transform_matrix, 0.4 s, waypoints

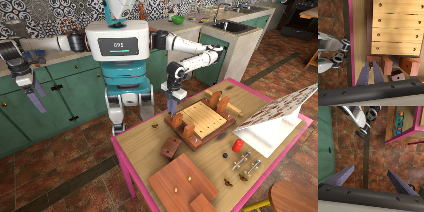R 341 -390 175, 0 0 -100, 92 40 0, 128. L 394 259 90, 0 0 -100, 77 63 0, 15. Base. Camera 970 121 678, -73 9 -68, 11 99 1
right matrix: -0.398 0.917 0.000 0.341 0.917 0.398 -0.002 -0.390 -0.002 -0.001 -1.000 0.175; gripper: 0.128
left matrix: -0.633 0.774 0.000 0.394 0.774 0.633 -0.001 0.259 -0.001 0.000 -1.000 0.090; gripper: 0.015
base: 0.000 0.000 0.000

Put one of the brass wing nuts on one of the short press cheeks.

right matrix: -0.398 0.917 0.000 0.340 0.917 0.398 -0.002 -0.390 -0.002 -0.001 -1.000 0.175
left matrix: -0.653 0.757 0.000 0.395 0.757 0.653 0.000 0.260 0.000 0.000 -1.000 0.081; gripper: 0.000
